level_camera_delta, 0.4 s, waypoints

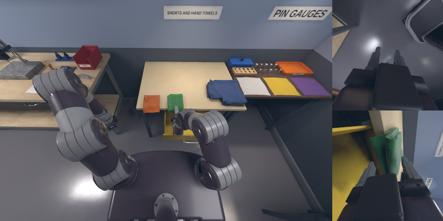R 85 793 524, 0 27 96, 0 -96 27, 76. L -348 701 322, 0 100 1, 58 1 -82, 41. Base. Head 0 56. Camera 1594, 0 83 56, 100 0 0

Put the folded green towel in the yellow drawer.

R501496517500500500470 L500500500 B500500500
